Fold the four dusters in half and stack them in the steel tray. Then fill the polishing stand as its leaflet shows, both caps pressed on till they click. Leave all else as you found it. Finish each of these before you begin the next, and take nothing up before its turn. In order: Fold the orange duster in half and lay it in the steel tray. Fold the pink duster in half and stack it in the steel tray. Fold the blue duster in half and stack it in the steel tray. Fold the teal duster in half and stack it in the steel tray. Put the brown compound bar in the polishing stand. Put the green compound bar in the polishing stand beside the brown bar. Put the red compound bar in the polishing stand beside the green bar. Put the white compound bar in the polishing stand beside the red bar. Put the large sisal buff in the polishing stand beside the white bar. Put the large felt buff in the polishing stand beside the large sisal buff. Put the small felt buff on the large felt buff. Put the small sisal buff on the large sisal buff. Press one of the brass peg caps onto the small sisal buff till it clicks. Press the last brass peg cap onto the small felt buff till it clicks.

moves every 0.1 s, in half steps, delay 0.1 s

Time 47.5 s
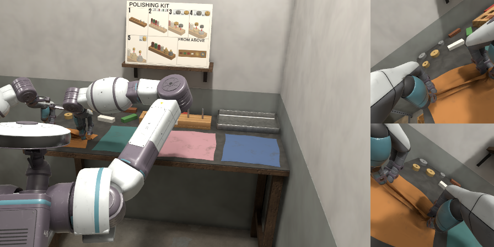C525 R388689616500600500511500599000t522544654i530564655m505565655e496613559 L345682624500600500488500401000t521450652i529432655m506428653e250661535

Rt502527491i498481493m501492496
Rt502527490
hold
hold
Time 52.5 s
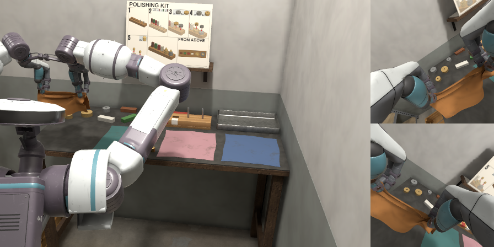C525 R389636618500600500511500599000t520545654i526564655m506564654e495602559 L345636624500600500488500401000t521450652i529432655m506428653e257628533

hold
hold
hold
hold
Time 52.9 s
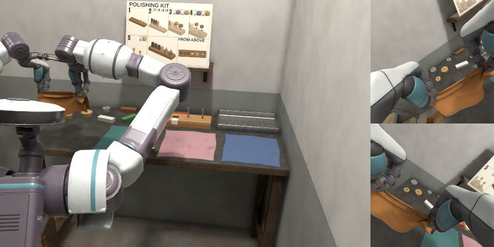C525 R389636618500600501511499599000t520545654i526564655m506564654e495602559 L345635623500600500488500401000t521450652i529432655m506428653e257628533

hold
hold
hold
hold
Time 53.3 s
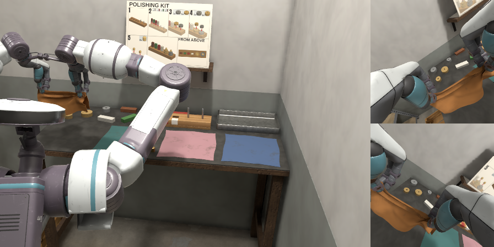C525 R389636618500600501511499599000t520545654i526564655m506564654e495602559 L345635623500600500488500401000t521450652i529432655m506428653e257628533

hold
hold
hold
hold
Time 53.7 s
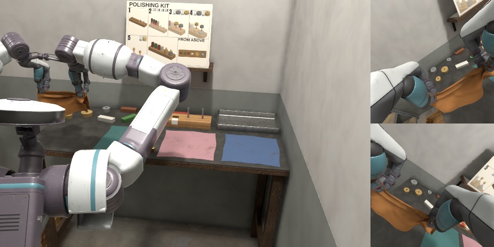C525 R389636618500600501511499599000t520545654i526564655m506564654e495602559 L345635623500600500488500401000t521450652i529432655m506428653e257628533

hold
hold
hold
hold
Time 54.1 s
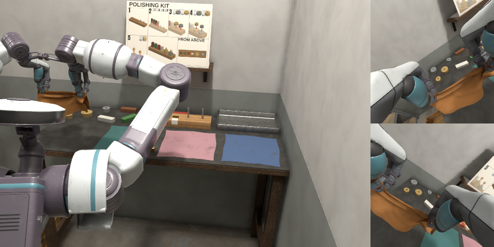C525 R389636618500600501511499599000t520545654i526564655m506564654e495602559 L345635623500600500488500401000t521450652i529432655m506428653e257628533

hold
hold
hold
hold
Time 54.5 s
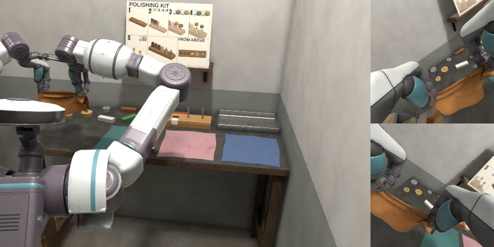C525 R389636618500600501511499599000t520545654i526564655m506564654e495602559 L345635623500600500488500401000t521450652i529432655m506428653e257628533

hold
R507500504501498498500 L509500500500498500500
R517502506501496498500 L518500500503496499500
R531502509501494498500 L529502501503492499500
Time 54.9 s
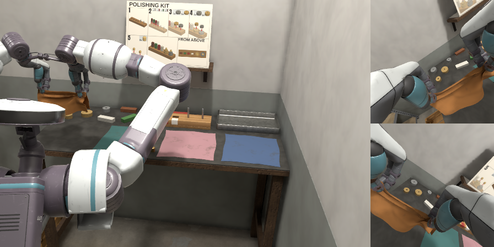C525 R389636618501600501510499599000t520545654i526564655m506564654e495602559 L345635623500600500489500401000t521450652i529432655m506428653e258628534

R541502512503492499500 L538504500504490497500
R550504517504490497500e544518484 L549504501504490497500
R554504517504488497500e549524483 L554504501506488496500
R556504518505486498500e551524479 L555504501506488496500
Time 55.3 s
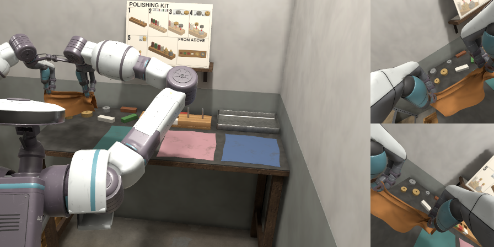C525 R397636621502600503504497600000t520545654i526564655m506564654e503604556 L353636623502600502496503400000t521450652i529432655m506428653e261627537

R558504519505488498500e552524477 L556506500505488496500
R558504519504488497500e548522477 L556504500505488496500
R555504519504488497500e546522476 L558504501506488496500
R555506519506488496500e544522475 L558506501506488496500
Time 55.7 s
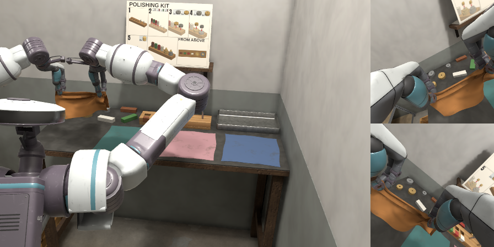C525 R410637625504600506495494600000t520545654i526564655m506564654e513609551 L366637624505600507505506400000t521450652i529432655m506428653e268625542

R557504520506488496500e545522474 L558506501504486497500
R557504520504488497500e542524475 L558506501505486496500
R558504519504486497500e540526475 L559504499506488496500
R555506519505486498500 L558506501506488496500
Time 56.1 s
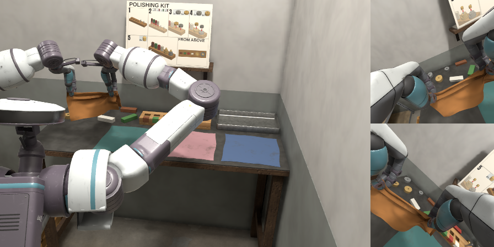C525 R422638629505599510485490598000t520545654i526564655m506564654e523614546 L378638624507599511515510402000t521450652i529432655m506428653e277623548

R555504519505488498500 L558504501506488496500
R555504519505488498500 L559506499505488496500e551486524
R553504518504488497500 L559504499505486496500
R553504518505488496500e530524477 L559504499506486496500
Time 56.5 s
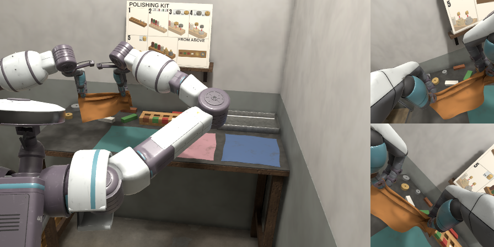C525 R434639634506599515476487596000t520545654i526564655m506564654e531619540 L391639624509598516524513404000t521450652i529432655m506428653e287621553

R553504518506488496500e531526475 L560506502505488498500
R555506519505488498500e530522473 L560506502505488498500
R555502519505488498500e526520475 L561504500505488496500
R553502518504488497500e523518478 L559504499505488496500
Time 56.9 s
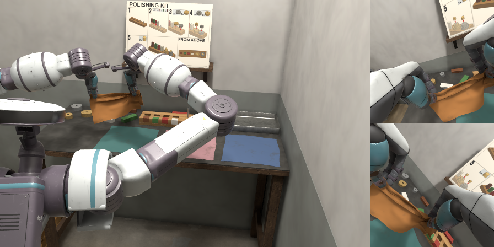C525 R446640638507598519467485593000t520545654i526564655m506564654e537624534 L404640624509597520534516407000t521450652i529432655m506428653e300619558

R552504518504486497500e524518476 L560504502506488496500
R552504518506486496500e523522478 L560506502506488496500
R553504518506488496500 L560506502506488496500
R552506518504488497500 L560506502506488496500
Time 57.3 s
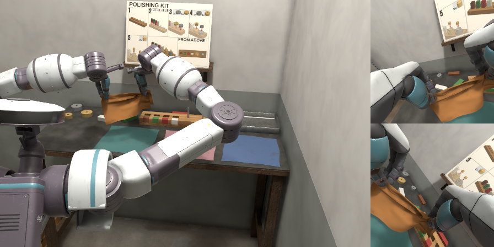C525 R457641642507597523457482589000t520545654i526564655m506564654e542628530 L417641624510596525543518412000t521450652i529432655m506428653e313618562

R550504517504488497500 L557506502506488496500e566496511
R546504515505490498500 L553504502505488496500m501502499e559494508
R541504512505492498500 L546504499504490497500e555494506
R529502508504492497500 L534502499504492497500
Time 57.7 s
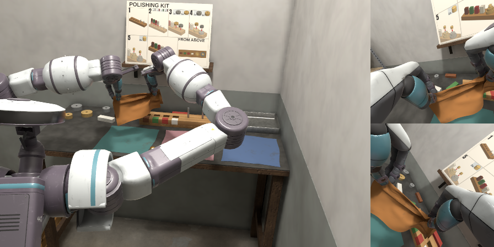C525 R468642646507596526449481584000t520545654i526564655m506564654e545631526 L430642625511595529552520417000t521449652i529432655m506428652e326617565

R519500507 L524500501
R509502505 L511502501
hold
hold
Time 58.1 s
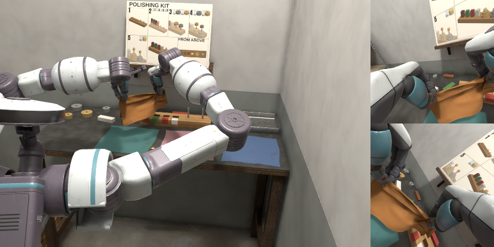C525 R473642647507596528446480582000t520545654i526564655m506564654e547632524 L435643625511594531555521419000t521449652i529432655m506428652e333617565

hold
hold
L500500500500498500500
R500500500500498500500
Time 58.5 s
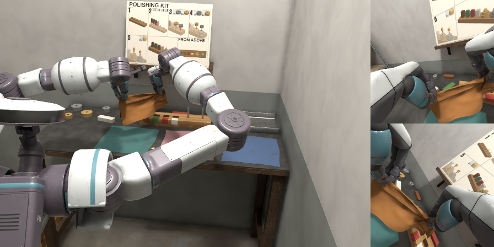C525 R473642647507596528446480582000t520545654i526564655m506564654e547632524 L435643625511594531555521419000t521449652i529432655m506428652e333617565

hold
hold
R500500500
hold
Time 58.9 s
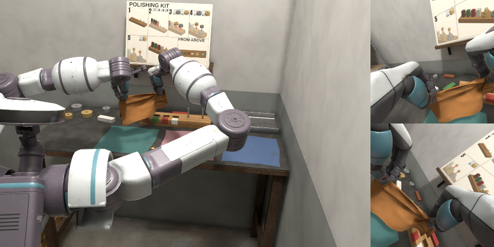C525 R473642647507596528446480581000t520545654i526564655m506564654e547632524 L435643625510594531555521419000t521449652i529432655m506428652e333617565

hold
hold
hold
hold
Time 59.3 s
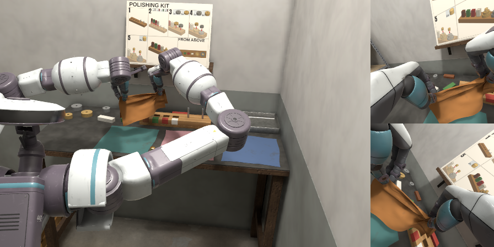C525 R473642647507596528446480581000t520545654i526564655m506564654e547632524 L435643625510594531555521419000t521449652i529432655m506428652e333617565

hold
hold
hold
hold
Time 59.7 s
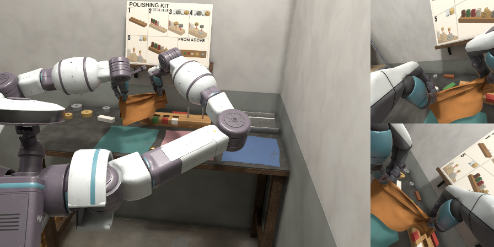C525 R473642647507596528446480581000t520545654i526564655m506564654e547632524 L435643625510594531555521419000t521449652i529432655m506428652e333617565

B503501496
B509503486
B518505472
B527507459
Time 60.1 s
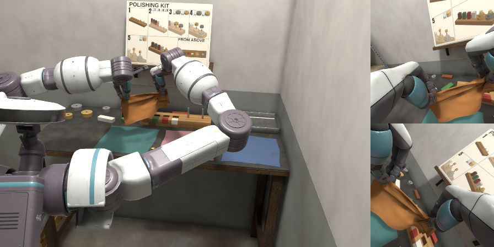C525 R478642647508596528448480583000t520545654i526564655m506564654e548632523 L439642626511594531553521418000t521449652i529432655m506428652e335617568

B535508448
B541510440
B545511432
B548511427
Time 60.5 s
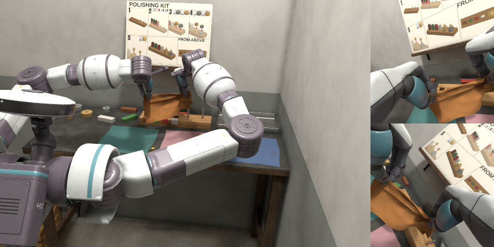C525 R508642647512596526462480590000t520545654i526564655m506564654e556632513 L467643632516594529539521410000t521449652i529432655m506428652e352617589

B550511424
B551511424
L502502501 B549511426
B546511431
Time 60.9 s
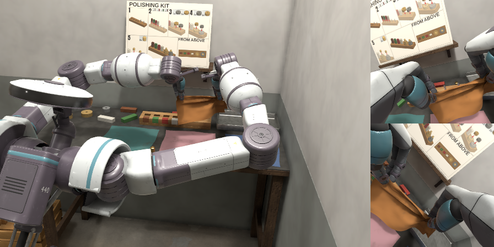C525 R550642637518596523483480597000t519545654i526564655m506564654e566632497 L506643632522594524518520404000t521449652i529432655m506428652e384617616

B541510437
B536508445
B529507456
B521505468
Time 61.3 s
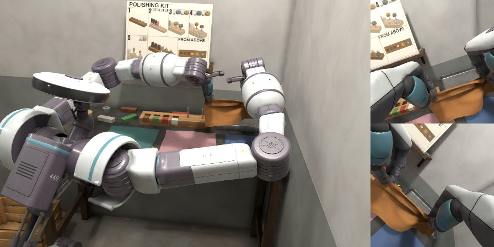C525 R581642623521596519501480598000t519545654i526564655m506564654e571632481 L537643626526595520500521402000t521449652i529432655m506428652e416617633

B512503481
hold
hold
hold
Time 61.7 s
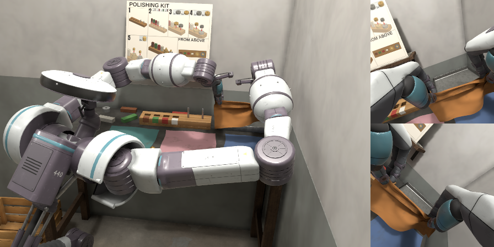C525 R588642618522596518506480598000t519545654i526564655m506564654e573632475 L545643623527594519495521402000t521449652i529432655m506428652e428617637

hold
hold
hold
hold
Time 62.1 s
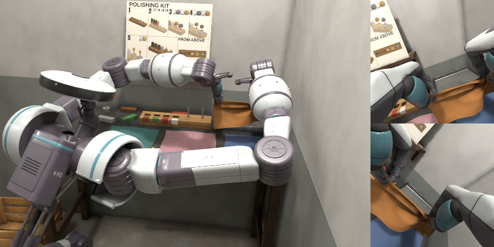C525 R588642618522596518506480598000t519545654i526564655m506564654e572632475 L545643623527594519496521402000t521449652i529432655m506428652e427617637

hold
hold
hold
hold
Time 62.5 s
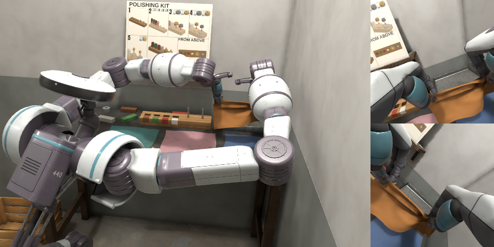C525 R588642618523596518506480598000t519545654i526564655m506564654e572632475 L544643623527594519496521402000t521449652i529432655m506428652e427617637

hold
hold
R504500506 L504500506
R509500514502500501500 L509500514503500499500
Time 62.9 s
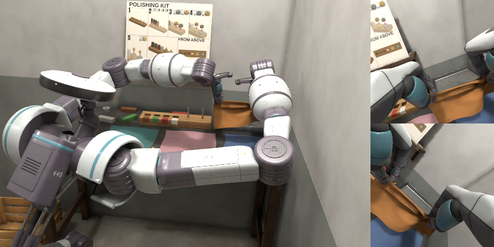C525 R588642618523596518506480598000t519545654i526564655m506564654e572632475 L545643623527594519496521402000t521449652i529432655m506428652e427617637

R513502523504500500500 L513502523
R518502530 L517502529504500500500
R522502536505498498500 L522500536504500500500
R524502541507498499500 L524500541505498498500e505496496
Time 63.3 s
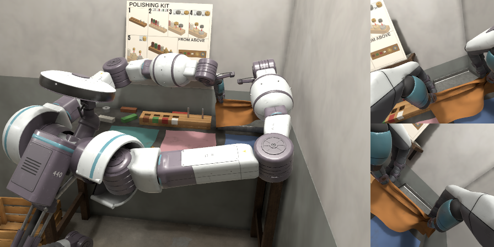C525 R591642623522595520505478597000t519545654i526564655m506564654e573631479 L548643628527594521496523403000t521449652i529432655m506429652e428618637

R524502541507500499500e501502532 L524500541505498498500
R523502543507500499500e501506532 L522498540507500499500
R523504543507500499500e501506537 L520502544505500498500
R522500545507500499500 L520500544505500498500
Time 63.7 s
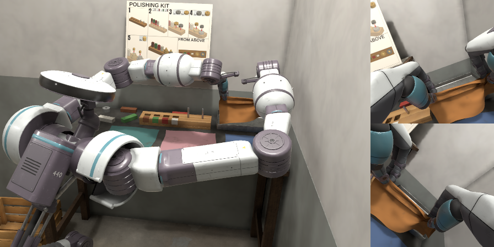C525 R597643633522594525505473596000t519545654i526564655m506564654e573632485 L553643638527593525496527404000t521449652i529432655m506429652e429617636

R520502544507500499500 L520502544507498499500
R518502543508498497500 L520500544508498497500
R518502543510498498500 L518502543510498498500e505498496
R519502546510498498500 L519502546510498498500e507498495
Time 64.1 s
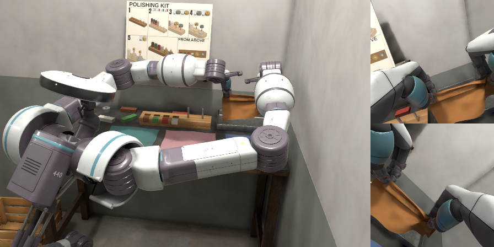C525 R601643642523593530504468595000t519545654i526564655m506564654e573632493 L557643648527592529498531405000t521449652i529432655m506429652e431619635

R519502546510498498500 L519500546511498497500e507498495
R519502546510498498500 L519500546511498497500
R517504545510500498500 L517504545510498498500
R516504547513498497500e498516535 L515504546510498498500
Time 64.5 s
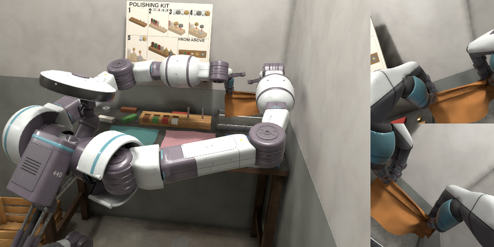C525 R605643653523590537502462592000t519545654i526564655m506564654e572633501 L562643658528589537500538408000t521449652i529432655m506429652e433618634

R515506546513498497500e498516535 L513504545510498498500
R511506544510498498500e496516534 L510504546510498498500
R507504544510498498500 L509506543510498498500
R507508544510500498500 L505508543510498498500
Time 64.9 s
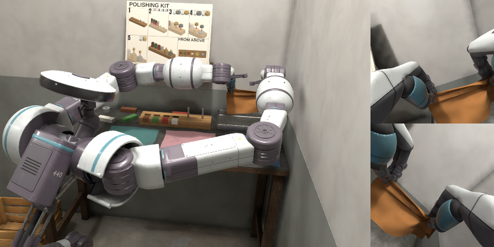C525 R608644663523587544500455589000t519545654i526564655m506564654e571635508 L564644668528586543502544410000t521449652i529432655m506429652e435620633

R505514543510500498500 L505514543510498498500
R505520543510498498500 L503520542510498498500
R505524543510498498500 L506524541508498497500
R506530541507498499500 L506528541508498497500e508540506
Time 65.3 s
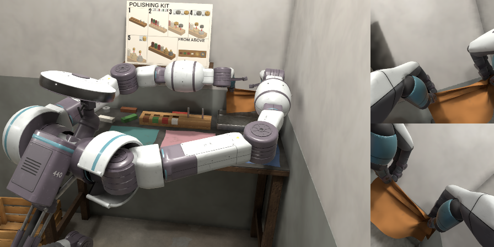C525 R609647673523584550499449586000t519545654i526564655m506564654e570638516 L566647677528583549503550414000t521449652i529432655m506429652e435623633

R503528538507498499500 L503528538507498499500
R504524531507500499500 L503526533507498499500
R502520521505500498500 L502518523507498499500
R502512514504500500500 L502514514
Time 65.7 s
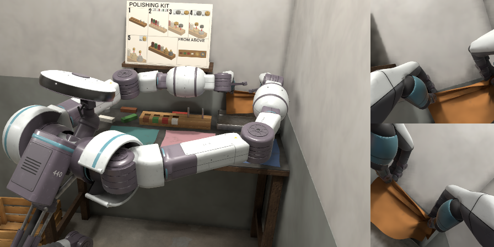C525 R610653680523581554498445584000t519545654i526564655m506564654e569642522 L567653686527580553505554416000t521449652i529432655m506429652e437630634

R501506507503500499500
hold
hold
R500500500
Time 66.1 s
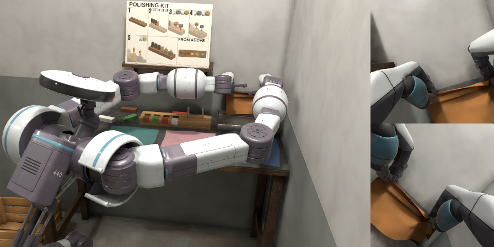C525 R610654682523580555497444583000t519545654i526564655m506564654e568644524 L567654687527579554505555417000t521449652i529432655m506429652e437631634

L499500502
hold
hold
hold
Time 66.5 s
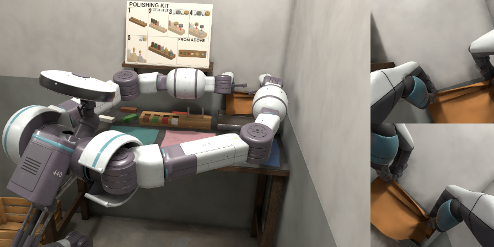C525 R610655682523580555497444583000t519545654i526564655m506564654e568644524 L567654687527579554505555417000t521449652i529432655m506429652e437631634

hold
R500504500 L500506500
R500510500 L500512500
R501518498 L500518500501500498500
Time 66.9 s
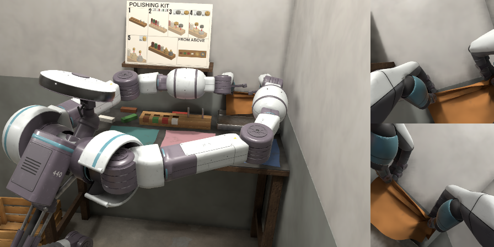C525 R610655682523580555497444583000t519545654i526564655m506564654e568644524 L567655687527579554505555417000t521449652i529432655m506429652e437632634

R503522499 L500522500
R501526498e503520495 L499526497
R500530496 L500526496e499506502
R500532491499500502500 L500524491497500501500
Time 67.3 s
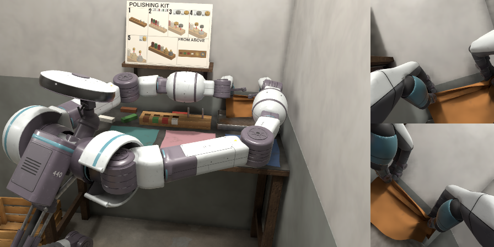C525 R610660682523580555497444583000t519545654i526564655m506564654e569646523 L566660687528579555506555417000t521449652i529432655m506429652e437635635

R500526487497500501500 L500518487
R498528483 L498520483497502501500
R498528483497500501500 L498518481497502501500
R498528483497502501500 L498518481496500500500
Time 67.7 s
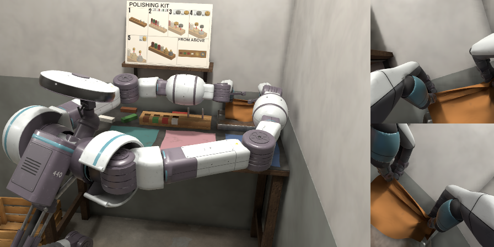C525 R610666678523581554498445584000t519545654i526564655m506564654e570648520 L566664684528580553505554416000t521449652i529432655m506429652e436636635

R498526481496502500500 L497518480496500500500
R498524481495500502500 L497520480495502502500
R498524481493500501500 L498522479495502502500
R499524479493502501500 L498524479493500501500
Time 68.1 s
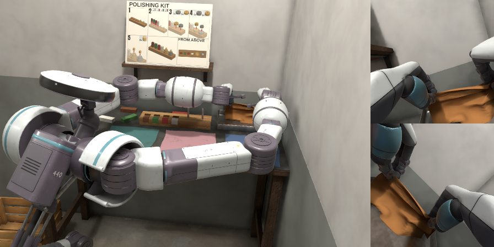C525 R609672674523583551499448585000t519545654i526564655m506564654e571649516 L566669679528582550504551414000t521449652i529432655m506429652e436638636

R498522479493502501500 L498522479493502501500e496502503
R497520476493502501500e505506482 L498520479493502501500
R497518476493500501500e505506482 L497518476493502501500
R498518477493500501500 L498520474493502501500
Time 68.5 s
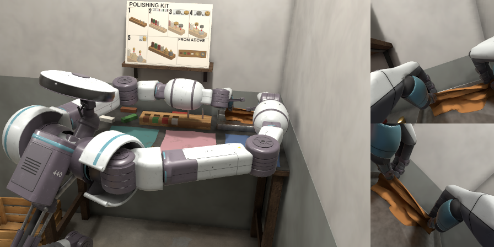C525 R609677669523586546500453588000t519545654i526564655m506564654e572649512 L565674674528584546503547412000t521449652i529432655m506429652e435639637

R498514477493502501500 L498518477493502501500
R497510476493502501500 L497516476492502503500
R498508474490502502500 L496514473490502502500
R498508474490502502500 L496512473490502502500
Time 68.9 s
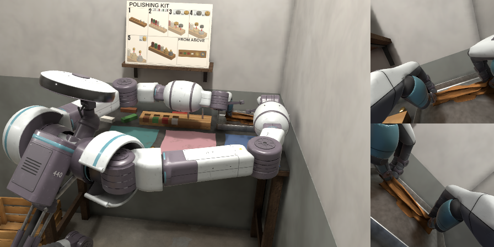C525 R609680664523588541501457590000t519545654i526564655m506564654e573648508 L565677668528587540501542409000t521449652i529432655m506429652e435642638

R497506476490502502500 L498514474490502502500
R497506476490502502500 L499512475491502500500e497500501
R498504479491502500500 L498508479493502501500
R498502483493500501500 L498502483495502502500
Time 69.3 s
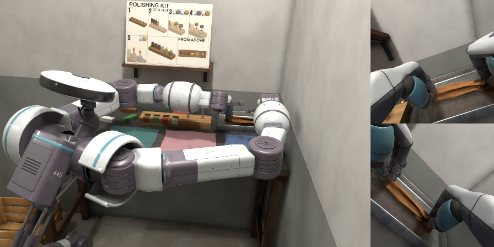C525 R608682658523591535503464593000t519545654i526564655m506564654e573646505 L564680663528590534500536407000t521449652i529432655m506429652e434643638

R499500488 L500504487496502500500
R500500496497500501500 L501502494
hold
hold
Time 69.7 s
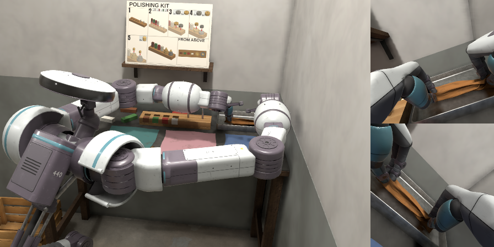C525 R608682656523592532503467594000t519545654i526564655m506564654e573645503 L564681660529590532498534406000t521449652i529432655m506429652e434643638

hold
R499496497m500494497 L498498499t503483494m500501500
R499492497t503517494i503491496m500501498 L498496499t502492497i500507497m500497501
Rt502498498i503510501m500513500 L498496499t501509500i500492499m499490502
R498498499t502485499i503520501m500515500 Lt501520501i500481500m499486502
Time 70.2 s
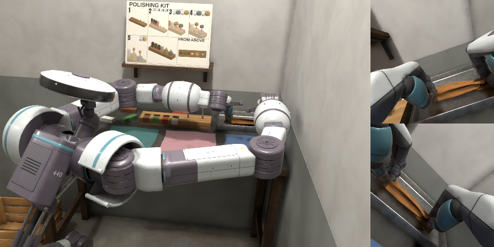C525 R607681656523592532503467594000t520545654i527564655m506565654e573645503 L564680660529590532498534406000t521449652i530432655m506428652e433643638

Rt501481499i501522500m500518500 Lt501523502i500480500m500487502
R500500500t500484500i500517498m500513500 Lt500516501i500487500m500493500
Rt500494500i500506498 Lt500506500i500496500m500498500
Rm500503501
